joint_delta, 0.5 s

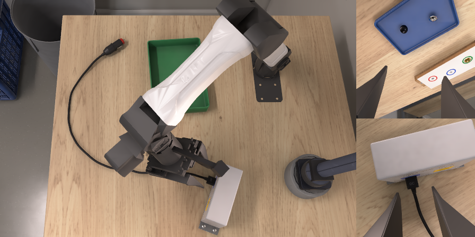R joints 39 31 85 75 62 60, 254 2 79, -43 26 -86, 42 90 6, 44. L joints 5 -9 116 53 89 -40, 344 299 109, 33 -5 -94, 68 70 21, 75. Camera 355 144 848, -6 -34 -94, -100 4 5

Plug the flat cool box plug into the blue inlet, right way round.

R454439468500500500500
